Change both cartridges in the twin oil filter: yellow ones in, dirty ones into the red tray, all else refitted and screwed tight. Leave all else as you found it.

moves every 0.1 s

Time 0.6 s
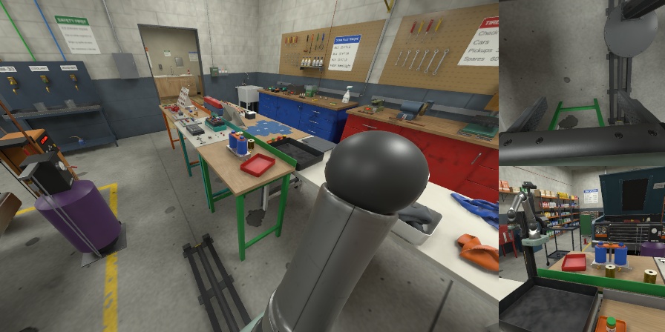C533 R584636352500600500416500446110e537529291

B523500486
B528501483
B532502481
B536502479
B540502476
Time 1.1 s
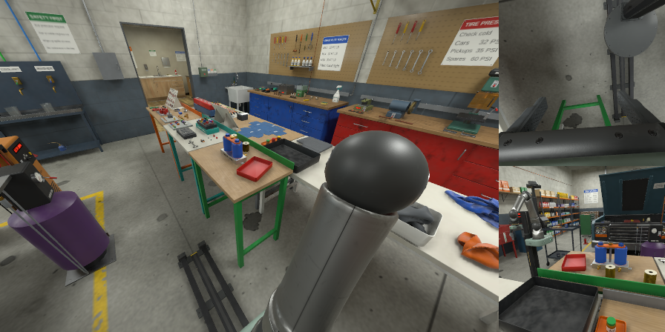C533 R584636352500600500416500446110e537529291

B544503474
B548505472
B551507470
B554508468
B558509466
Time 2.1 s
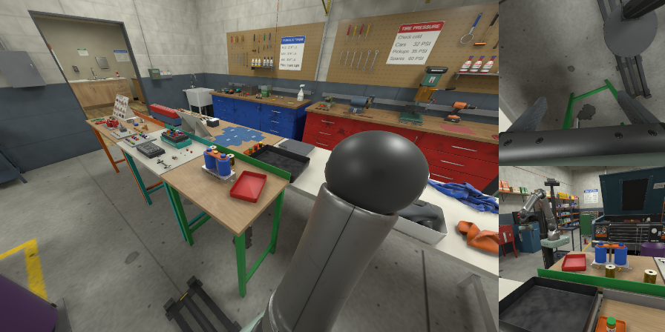C533 R584636352500600500416500446110e536529291

B568524460
B568527460
B568529459
B567530459
B566532460
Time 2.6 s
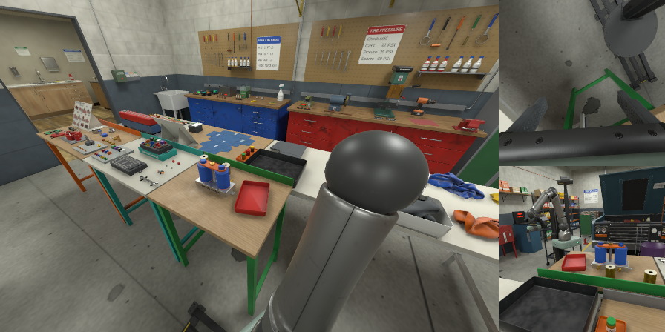C533 R584636352500600500416500446110e537529291

B564534460
B562536460
B559537461
B557538462
B554538463
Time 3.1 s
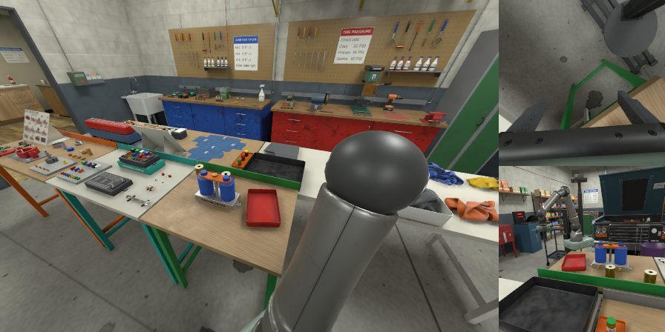C533 R584636352500600500416500446110e534529292

B550538464
B546537466
B544536467
B540535469
B536535471
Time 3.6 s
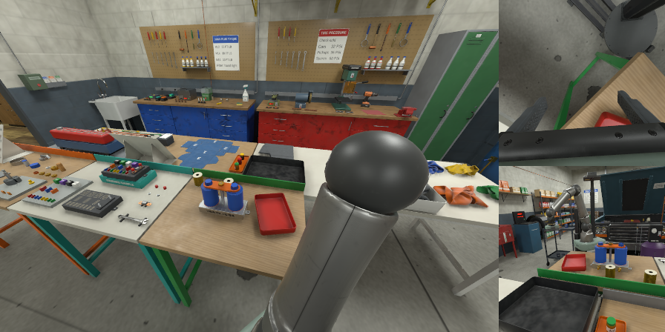C533 R584636352500600500416500446110e534529291

B533532473
B530530475
B525528478
B522525480
B520521482
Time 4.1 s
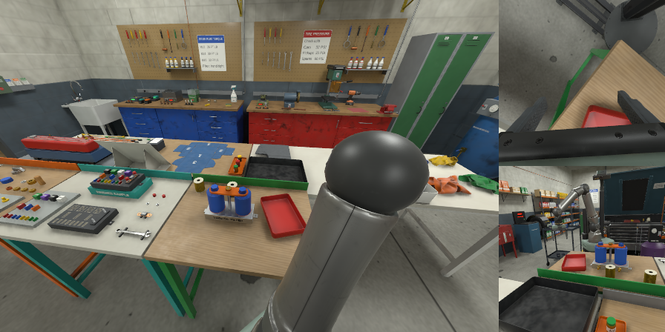C533 R584635352500600500416500446110e535529291

B516518485
B512516488
B510513491
B505506493
B501501496
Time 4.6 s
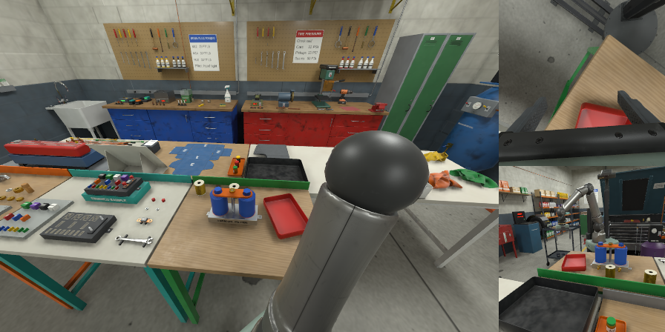C533 R584635352500600500416500446110e537529291

hold
hold
hold
hold
hold
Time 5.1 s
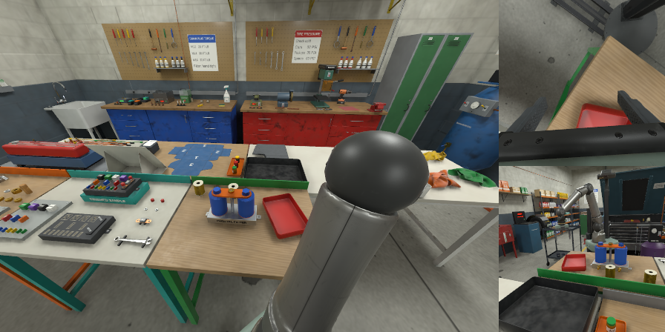C533 R584636352500600500416500446110e537529291

R492498503500507500460
R483497507500516500460
R469494512500527500460
R458492517500538500476
R452491520500543500500
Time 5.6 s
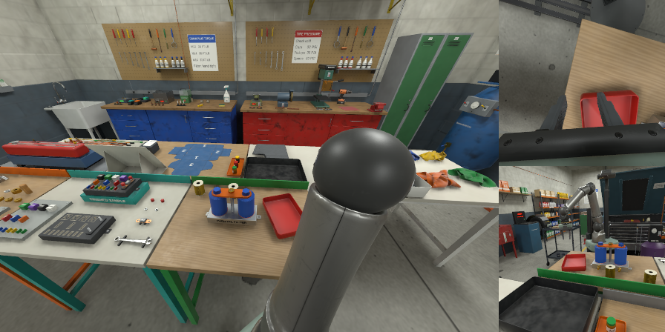C533 R571633357500600500402500482046e531528290

R450491520500545500500
R450491520500546500500
R450490520500546501500
R451491520500546501500
R451491520500546500500
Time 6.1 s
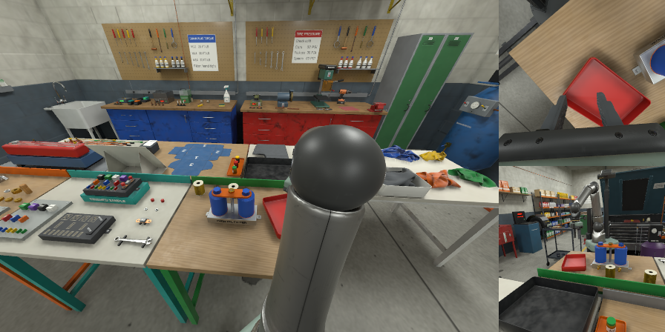C533 R544628368500600500423500563046e523527290

R450491520500546500500
R450492520500546501500
R450492520501546500500
R450491520501546500500
R450492520500546501500
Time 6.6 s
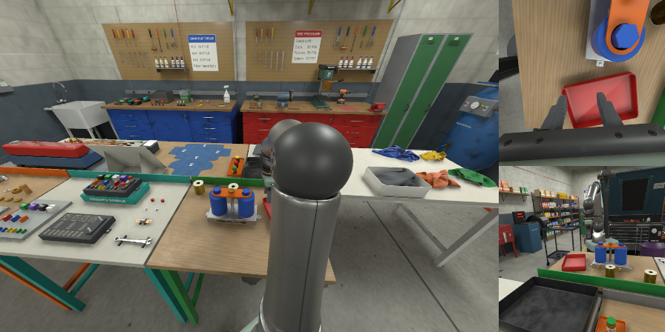C533 R516623379501600500498500600046e518528296

R451493520500546501500e492506518
R450493520500546500500e490507519
R450493520500546500500e486508520
R451495520501545500500e483509521
R455496519501542500500e481509520
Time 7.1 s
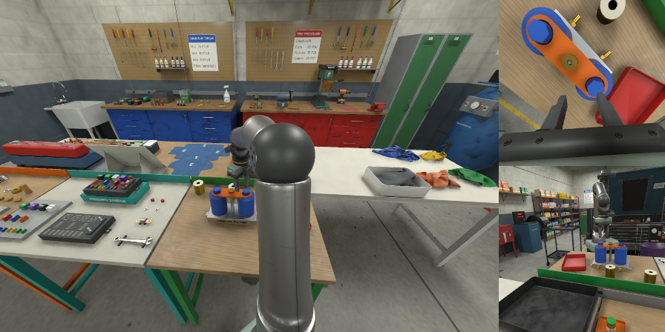C533 R489619390500600500575500566046e511532307

R468499513500530500500e481507514
R481503507500518500500e476505505
R489502504500512500500e472504498
R494500502e482502497
Re494500498
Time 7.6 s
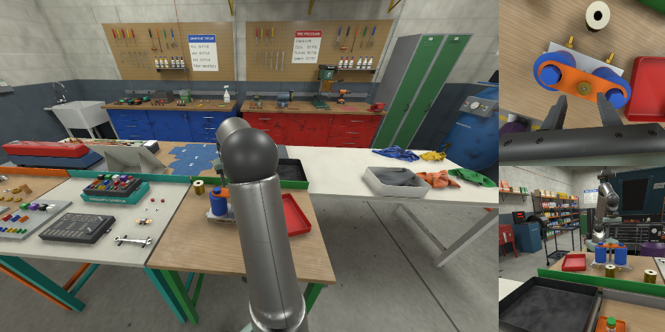C533 R478620394500600499593500536046e499535310

hold
hold
R501503502500504500500e493502499
R502507503500508500500e484504499
R500513502500512500500e471507498
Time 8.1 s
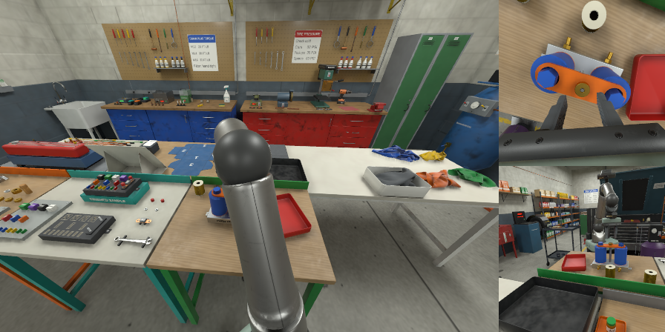C533 R479621395500600500595500530046e495536310

R501517501500515500500e461511497
R500517501501511500500e469510499
R501516501e482507501
R502513501e490505502
R500510501500500500460e492505502
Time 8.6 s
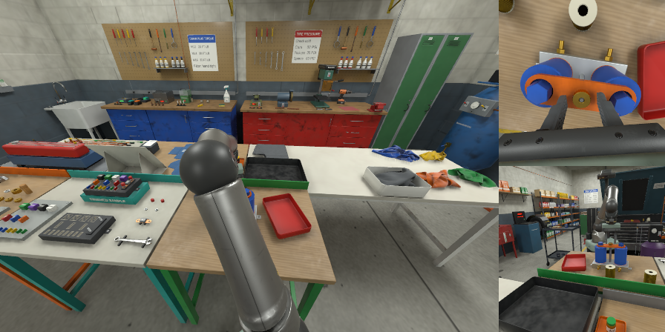C533 R479630395500600500599500516046e482541310

R500506500500500500460
R501502499500500500460
hold
hold
hold
R500501499500486500500
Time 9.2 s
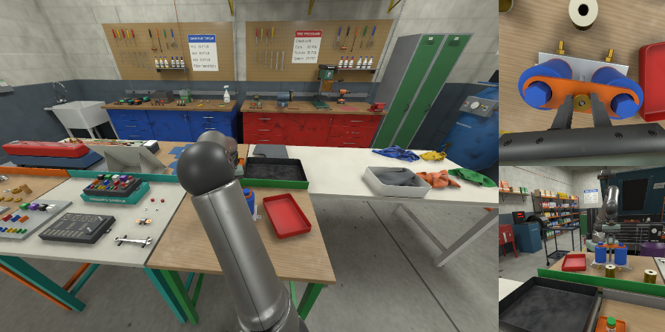C533 R479631395500600500599500516026e481541310

R500501499500470500500
R500501500500456500500
R500501500500446500500
R500501501500442500500
R500501501500441500500
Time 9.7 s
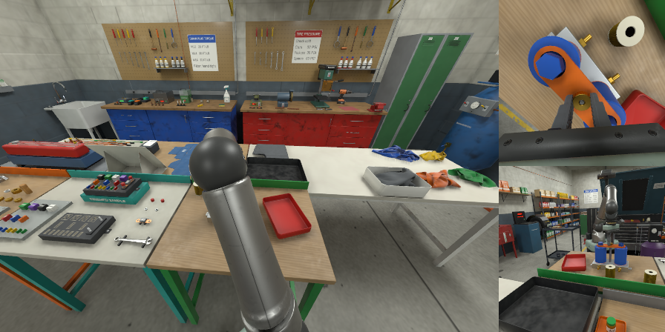C533 R479631395500600500554500584025e487539311

R500501501500440500500
R500500501500440500500
R500500501500441500500
R500500501500441500500
R500500501500441500500
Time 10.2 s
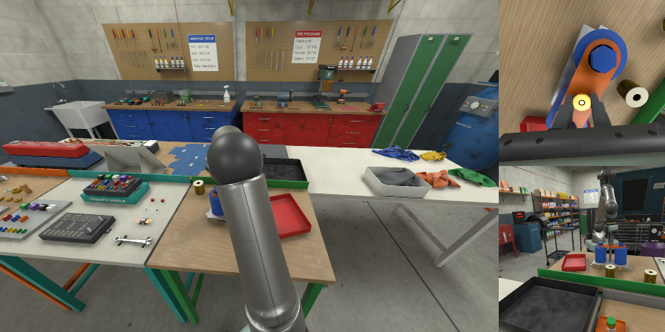C533 R479631395500600500447500585025e494538313

R500500501500441500500
R500500501500441500500
R500500501500441500500
R500500501500441500500
R500500501500441500500
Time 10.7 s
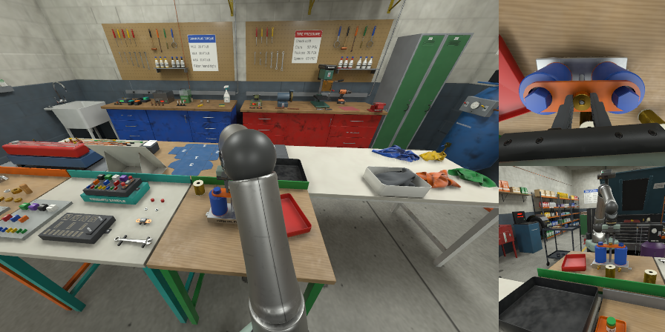C533 R479631395500600500400500501025e500537314

R500500501500441500500
R500500501500441500500
R500500501500441500500
R500500501500441500500
R500500501500441500500
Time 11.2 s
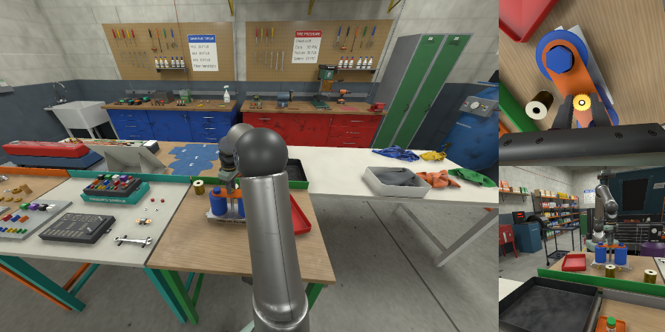C533 R479631395500600500466500406025e505537316

R500500501500441500500
R500500501500441500500
R500500501500441500500
R500500500500441500500
R500500500500441500500
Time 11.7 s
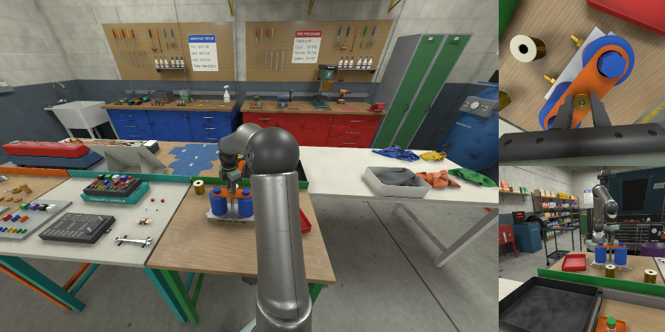C533 R479631395500600500562500421025e511538318

R500500500500441500500
R500500500500442500500
R500500500500451500500
R500500500499464500500
R500500500499480500500
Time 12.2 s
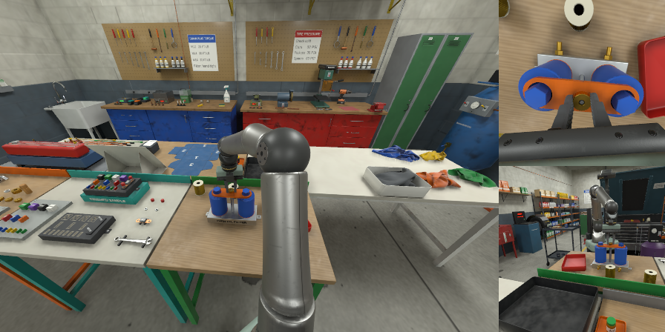C533 R479630395500600500599500510025e516539320

R500500500500493500500
hold
hold
R500500501500500500517
hold
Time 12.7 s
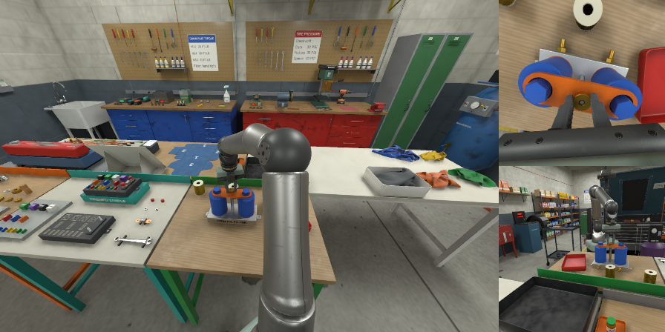C533 R479630395500600500598500522030e516539320

hold
hold
R500500499500507500500
R500500499500519500500
R500500500500534500500
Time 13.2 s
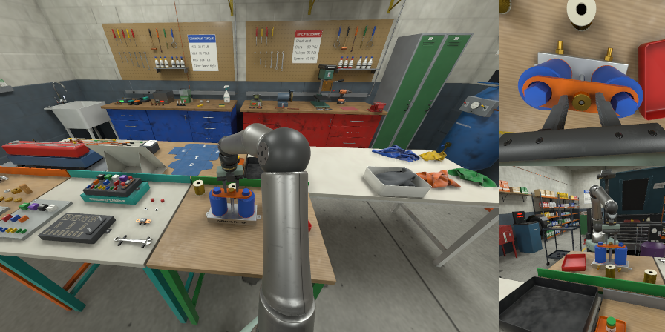C533 R479630395500600500600500509042e516539320

R500500500500548500500
R500500500500556500500
R500500500500558500500
R500500501500559500500
R500500500500559500500
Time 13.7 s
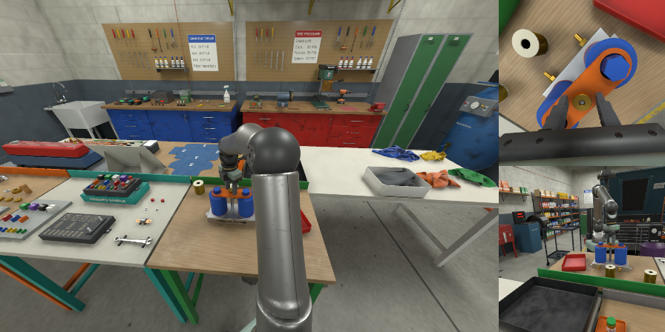C533 R479631395500600500559500419042e510538318

R500500500500559500500
R500500500500559500500
R500500500500559500500
R500500500500559500500
R500500500500559500500
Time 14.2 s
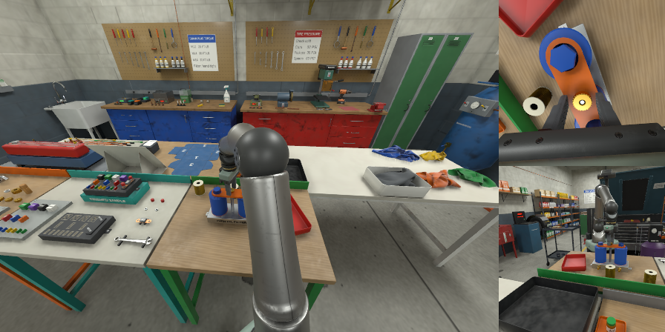C533 R479630395500600500453500412042e504537315

R500500500499558500500
R500500500499558500500
R500501500500559500500
R499501500500559500500
R500500500500559500500
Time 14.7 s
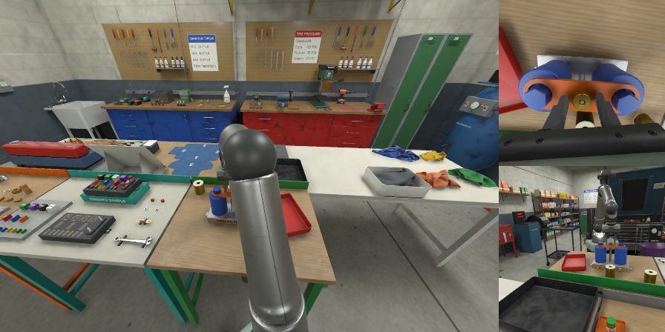C533 R479631395500600500400500504042e499537314

R500500500500559500500
R500500499500559500500
R500500500500559500500
R500500500500559500500
R500500500500559500500
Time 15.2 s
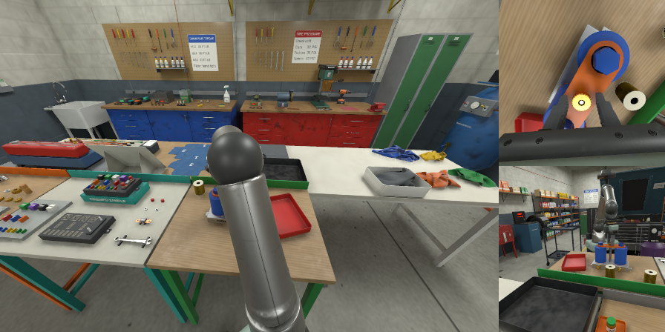C533 R479631395500600500450500587042e493538312

R500500500500558500500
R500500500500558500500
R500500500500559500500
R500500500500559500500
R500500500500559500500
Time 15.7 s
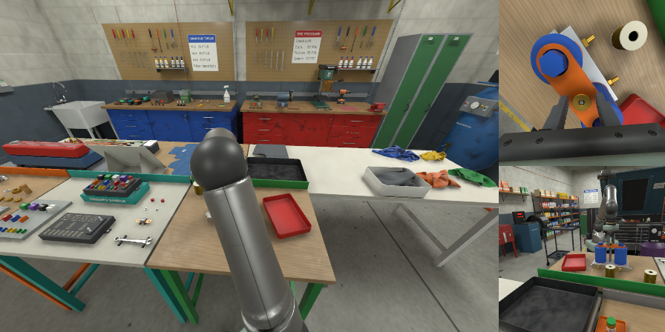C533 R479631395500600500565500576042e486540311

R500500500500552500500
R500500500500540500500
R500500500500525500460
R500501500500511500460
R500501500500503500460
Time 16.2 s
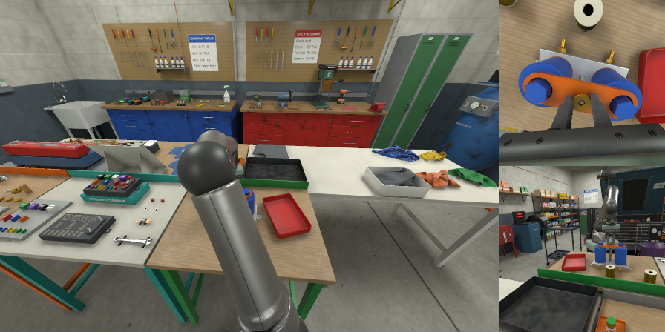C533 R479631395500600500597500522027e481541310

hold
R500500500500493500500
R500500500500481500500
R500500500500466500500
R500500500500452500500
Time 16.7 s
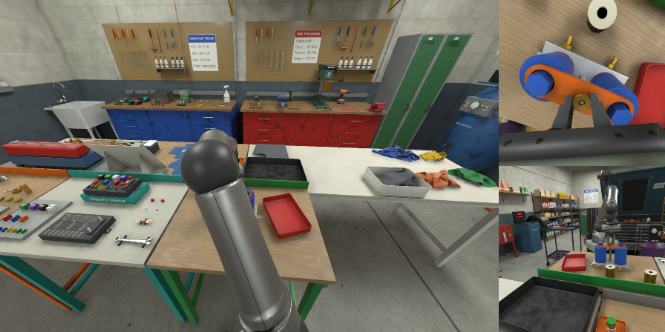C533 R479631395500600500592500540025e483540311

R500500500500444500500
R500500500500441500500
R501500500500441500500
R501500500500441500500
R501500500500441500500
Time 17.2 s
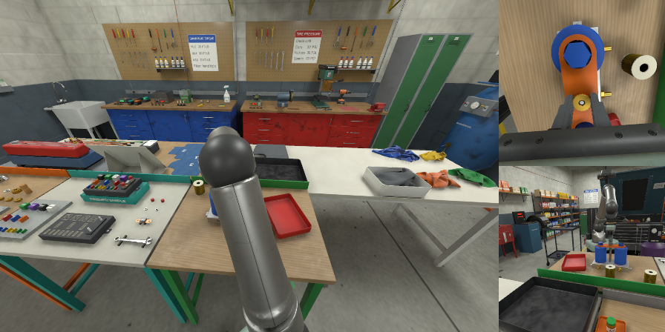C533 R479630395500600500497500600025e491539312

R501500501500441500500
R500500501500441500500
R500500501500441500500
R500500501500441500500
R500500501500441500500
